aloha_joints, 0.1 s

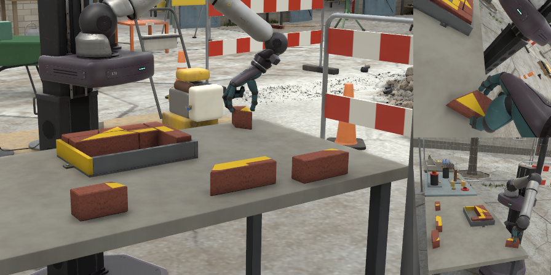R joints -67 67 -29 69 25 88 168, 356 350 863, 0 0 -100, -69 -73 0, 55, tips 15 11 125, 24 82 126, 6 82 125, -10 41 66, -22 39 60. Torso joints 735. Base. Camera 1632 -1463 1340, -60 76 -25, 79 62 0
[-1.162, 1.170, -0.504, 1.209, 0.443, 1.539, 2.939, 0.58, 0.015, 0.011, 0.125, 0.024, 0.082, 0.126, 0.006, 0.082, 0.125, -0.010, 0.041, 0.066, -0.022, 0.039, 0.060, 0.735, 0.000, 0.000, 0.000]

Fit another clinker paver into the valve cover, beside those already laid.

[-1.161, 1.176, -0.502, 1.206, 0.445, 1.535, 2.939, 0.30, 0.015, 0.022, 0.125, 0.024, 0.070, 0.126, 0.006, 0.070, 0.125, -0.010, 0.041, 0.066, -0.021, 0.039, 0.059, 0.735, 0.000, 0.000, 0.000]
